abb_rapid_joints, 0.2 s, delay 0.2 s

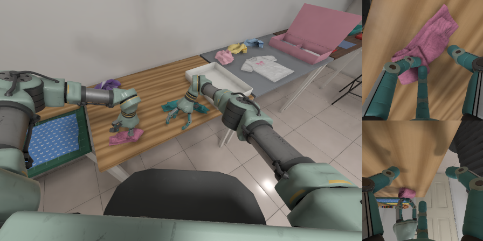R joints 71 -3 -83 27 -101 99 -12, 554 58 836, -34 46 -82, -94 -18 29, 89, tips 0 -53 147, 46 26 146, -46 26 147. L joints 89 39 -120 99 -130 90 131, 483 299 830, -1 29 -96, -4 95 29, 36, tips 0 56 147, 10 -6 147, -10 -6 147. Torso joints 396. Base. Head 3 52. Camera 103 6 1424, 62 3 -79, 5 -100 0
T_ROB_R: MoveAbsJ [71.0,-3.4,-83.4,26.8,-100.6,98.7,-12.1], vmax, fine, tool0;
T_ROB_R: g_MoveTo 89.5;
T_ROB_R: Set_thumb [0.0,-52.8,146.8];
T_ROB_R: Set_index [45.6,26.4,146.4];
T_ROB_R: Set_middle [-45.7,26.3,146.8];
T_ROB_L: MoveAbsJ [89.0,38.7,-119.9,98.7,-130.5,90.2,130.7], vmax, fine, tool0;
T_ROB_L: g_MoveTo 36.5;
T_ROB_L: Set_thumb [0.0,55.9,146.6];
T_ROB_L: Set_index [9.8,-5.8,146.7];
T_ROB_L: Set_middle [-9.9,-5.8,146.7];
Set_torso [396.0];
Set_base [0.0,0.0,0.0];
Set_head [2.8,51.6];

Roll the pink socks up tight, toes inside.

T_ROB_R: MoveAbsJ [71.1,-3.3,-83.4,27.1,-100.7,98.7,-12.0], vmax, fine, tool0;
T_ROB_R: g_MoveTo 90.0;
T_ROB_R: Set_thumb [0.0,-53.1,146.8];
T_ROB_R: Set_index [45.6,26.9,146.2];
T_ROB_R: Set_middle [-45.8,26.9,146.7];
T_ROB_L: MoveAbsJ [91.1,36.1,-119.9,99.9,-129.5,93.0,132.2], vmax, fine, tool0;
T_ROB_L: g_MoveTo 36.7;
T_ROB_L: Set_thumb [0.0,56.0,146.7];
T_ROB_L: Set_index [10.0,-6.0,146.8];
T_ROB_L: Set_middle [-10.3,-5.8,146.8];
Set_base [-0.3,0.1,0.0];
